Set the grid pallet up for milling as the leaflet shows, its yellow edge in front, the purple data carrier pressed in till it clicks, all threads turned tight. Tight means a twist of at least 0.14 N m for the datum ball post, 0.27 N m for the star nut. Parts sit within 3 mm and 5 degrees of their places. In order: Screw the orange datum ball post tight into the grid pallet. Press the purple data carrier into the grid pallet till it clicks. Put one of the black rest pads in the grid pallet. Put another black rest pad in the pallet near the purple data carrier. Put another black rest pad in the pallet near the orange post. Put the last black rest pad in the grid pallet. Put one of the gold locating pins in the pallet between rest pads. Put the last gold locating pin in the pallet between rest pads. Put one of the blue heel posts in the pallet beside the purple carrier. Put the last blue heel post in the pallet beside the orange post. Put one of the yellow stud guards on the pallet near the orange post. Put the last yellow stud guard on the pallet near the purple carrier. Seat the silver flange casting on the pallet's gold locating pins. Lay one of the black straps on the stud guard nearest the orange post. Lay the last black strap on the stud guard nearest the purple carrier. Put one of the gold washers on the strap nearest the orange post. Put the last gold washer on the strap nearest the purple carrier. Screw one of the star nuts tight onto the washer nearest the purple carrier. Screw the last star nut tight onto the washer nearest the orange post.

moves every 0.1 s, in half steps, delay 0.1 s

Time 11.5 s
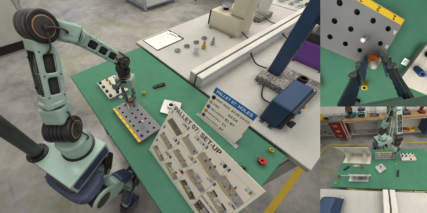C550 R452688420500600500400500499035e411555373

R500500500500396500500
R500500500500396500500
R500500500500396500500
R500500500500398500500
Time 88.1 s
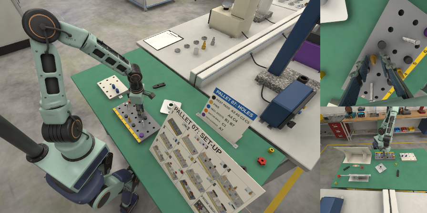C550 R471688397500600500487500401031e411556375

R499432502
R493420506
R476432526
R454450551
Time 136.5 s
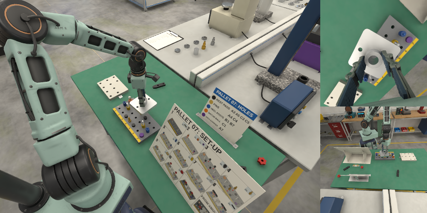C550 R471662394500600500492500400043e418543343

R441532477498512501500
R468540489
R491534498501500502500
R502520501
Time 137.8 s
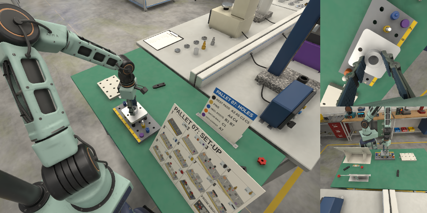C550 R463674391500600500487500401043e414546345

R500508500e494510508
R500508500e498508507
R502508499e501506504
R499506498e501504504
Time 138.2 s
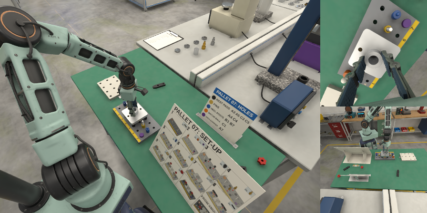C550 R463676391500600500487500401043e414548347

R499506498e502504506
R500508500e502504506
R500510500e504506505
R500508500e504506505
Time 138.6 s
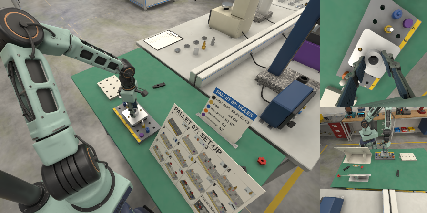C550 R463679391500600500487500401043e414549348

R500506500e501504504
R500506500e501504504
R499506498e501504504
R499504498e501502502
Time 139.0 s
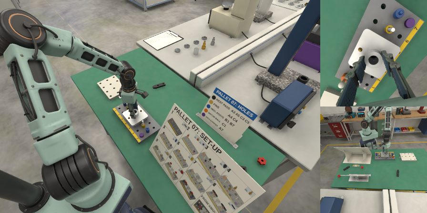C550 R463681391500600500487500401043e414550350

Re500500500
hold
hold
R500496500
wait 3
R500500500500500500510
R500500500500500500509
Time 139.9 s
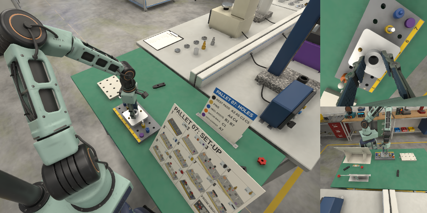C550 R463681391500600500487500401044e414550350

hold
hold
R500492500
R500472500
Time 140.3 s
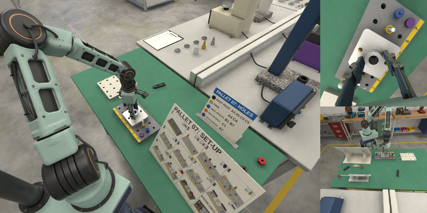C550 R463680391500600500487500401053e414550349

R504456507
R515450529500498500500
R527458557500494500500
R540474580499486498500
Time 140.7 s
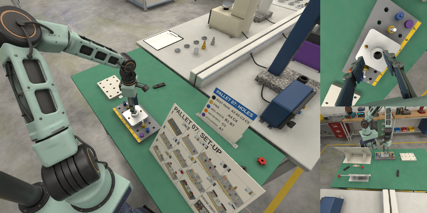C550 R466671397500600500489500401053e415548348

R546486593501480498500e528540548
R547494597503478497500e533546551
R547498597504478499500e542548550
R547502597506478498500e547550549
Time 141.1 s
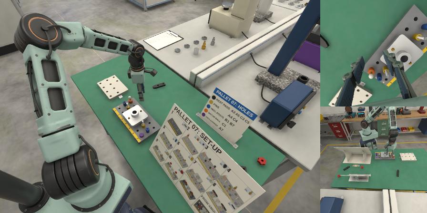C550 R476668418501600501505501400053e423558359

R547508597506478498500
R547514599506476498500
R549520598508478498500
R546526595508478498500
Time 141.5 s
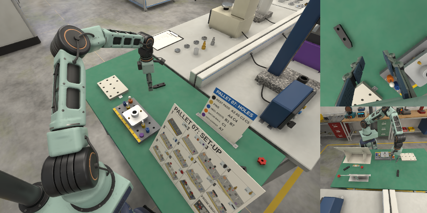C550 R486671439502600503522503402053e435572369

R543534592508478498500
R542548588508478498500
R536556575506482498500
R522556548504490501500
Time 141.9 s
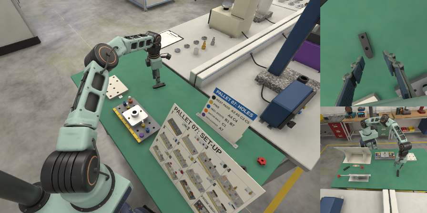C550 R494681457503600506537504407053e453593376

R512546526504496501500
R506530513
R502516506
hold
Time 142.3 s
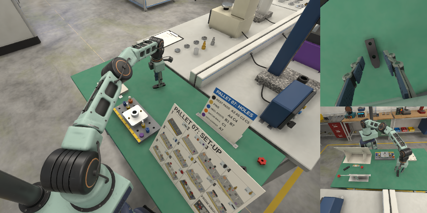C550 R496688460503600507538506408053e458602377

hold
R498500501
hold
R500506500500500500489
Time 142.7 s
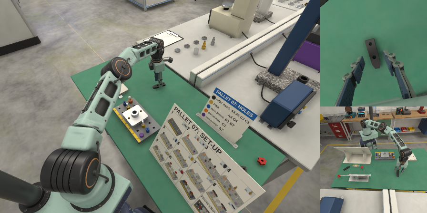C550 R496688460503600508538506408053e458601377

R501520502
R501530502
R501528502
R500518500
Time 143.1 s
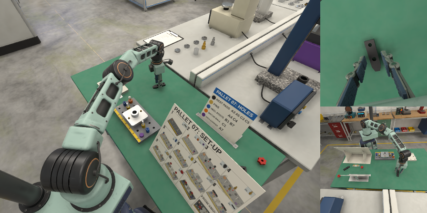C550 R496693461503600508538506408042e459605377

R500508500
hold
hold
R500500500502500499460
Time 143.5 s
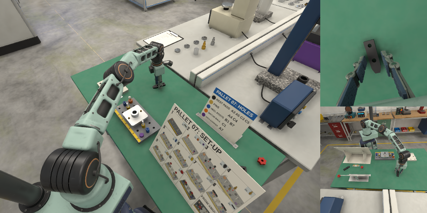C550 R496694461503600508538506408042e459606377

R500500500502500499460
R500498500500500500460
hold
hold
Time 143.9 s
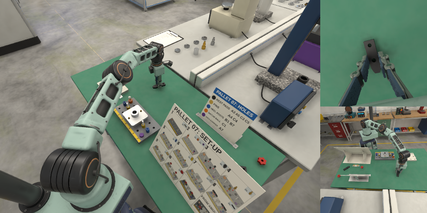C550 R496694461503600508538507408026e459605377

hold
R500498500
R498480499500498500500
R495454497500494500500
R485426484500474500500e462430498
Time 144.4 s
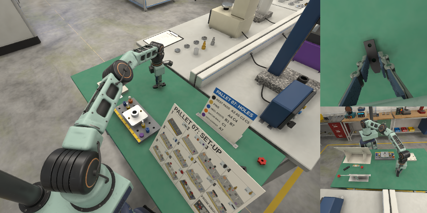C550 R496692461502600509539507408026e457601377

R471412465500450500500
R452418449499434498500
R441432434497424497500
R432448424495418497500
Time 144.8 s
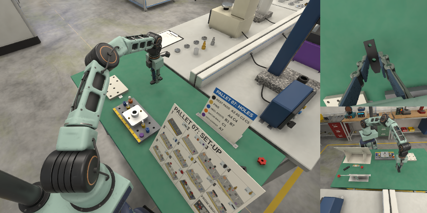C550 R488675452500600510571507430026e444576372

R429460420494416495500
R426472417494416495500
R426478417497416497500e461422445
R428486417497418497500e467430443
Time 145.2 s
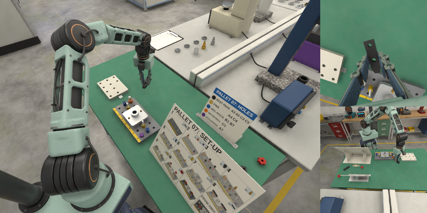C550 R473667435498600507599504485026e434556360

R426494415498418494500
R426502417499420496500
R429510419499426496500
R444520435499448498500
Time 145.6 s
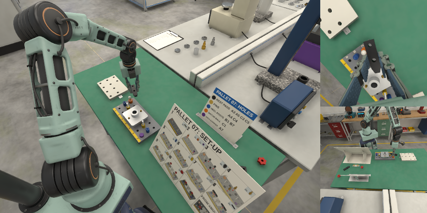C550 R458666416497600506590500544026e431542347

R458528454498472501500
R476526474498488501500
R493516491
R498508499
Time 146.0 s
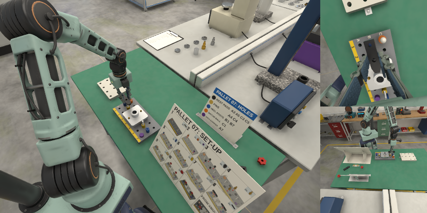C550 R450672407497600505579500561026e430541345

hold
R500500500
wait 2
R502502499
R502506499500498500500
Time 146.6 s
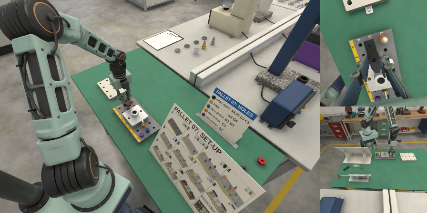C550 R450673407497600505579500561026e430541345

R502510499
R502510499500498500500
R502510499
R500510500
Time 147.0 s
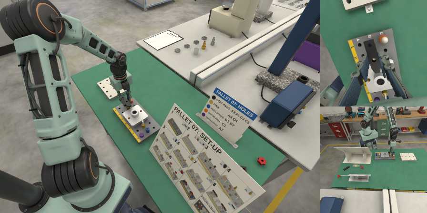C550 R450675407497600504578500562026e431542347

R500512500
R500510500
R500510500
R500510500e494508508
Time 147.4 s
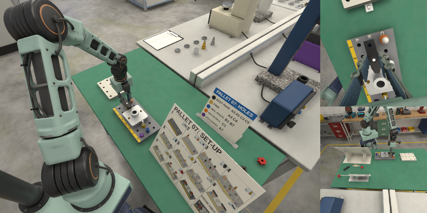C550 R451677407497600504578500562026e431543348

R500510500
R500510500
R500510500
R500510500
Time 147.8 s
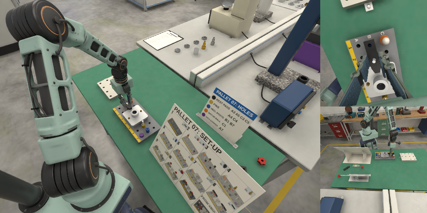C550 R450680407497600504578500562026e430545350

R500510500
hold
hold
R500504500500500500516
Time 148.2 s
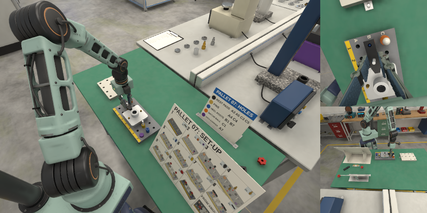C550 R450681407496600504578500562026e430545350

hold
hold
hold
R499496498
